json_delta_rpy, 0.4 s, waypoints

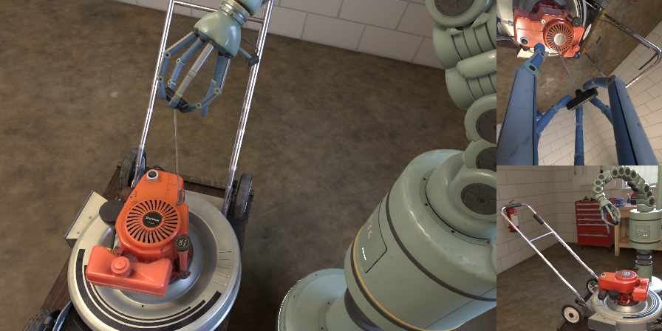R 610 -109 1011, 40 58 -71, 41 58 70, 95, tips 0 -110 189, 21 -7 191, 15 21 192, -15 21 191, -21 -7 191. Camera 424 445 1512, 2 -65 -76, -98 -17 12

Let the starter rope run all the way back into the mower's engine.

{"arm": {"position": {"x": -1.9, "y": -2.1, "z": 112.0}, "rotation": {"roll": 0.0, "pitch": -0.2, "yaw": 0.0}, "grip": 0.44, "index": {"index_x": -7.5, "index_y": 2.8, "index_z": -3.4}, "middle": {"middle_x": -6.4, "middle_y": -8.1, "middle_z": -3.3}, "ring": {"ring_x": 5.5, "ring_y": -7.3, "ring_z": -3.0}, "little": {"little_x": 7.5, "little_y": 2.8, "little_z": -3.3}}}
